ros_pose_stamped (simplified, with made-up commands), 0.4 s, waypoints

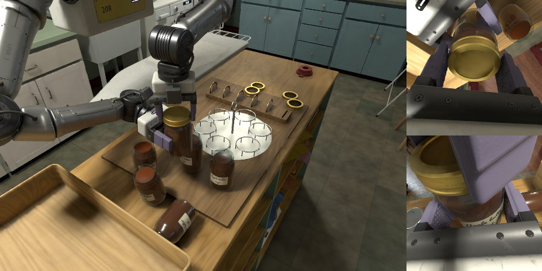R 463 -212 200, 99 -5 -15, -5 -100 -1, 72. L 464 -212 270, 0 1 -100, 81 59 1, 69. Base. Camera 837 -653 658, -43 65 -62, 83 56 0
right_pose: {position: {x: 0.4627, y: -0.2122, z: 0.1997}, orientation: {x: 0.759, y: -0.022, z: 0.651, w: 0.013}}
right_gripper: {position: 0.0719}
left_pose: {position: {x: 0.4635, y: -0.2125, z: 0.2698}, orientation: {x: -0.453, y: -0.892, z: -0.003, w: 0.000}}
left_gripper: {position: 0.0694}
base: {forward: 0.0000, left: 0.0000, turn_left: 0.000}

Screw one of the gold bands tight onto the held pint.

right_pose: {position: {x: 0.4633, y: -0.2122, z: 0.2007}, orientation: {x: 0.759, y: -0.019, z: 0.651, w: 0.016}}
right_gripper: {position: 0.0600}
left_pose: {position: {x: 0.4635, y: -0.2125, z: 0.2698}, orientation: {x: -0.563, y: -0.826, z: -0.003, w: 0.000}}
left_gripper: {position: 0.0847}
